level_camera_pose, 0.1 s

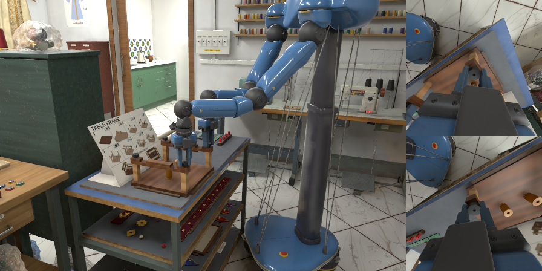R 24 495 1430, 0 100 0, -65 0 -76, 28. L -79 496 1191, -1 100 0, -92 0 -40, 28. Base. Camera 1436, 0 30 95, 100 0 0
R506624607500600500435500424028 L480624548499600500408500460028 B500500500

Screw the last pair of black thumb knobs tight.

R506624607500600500409500460000 L480624548500600501400500508000
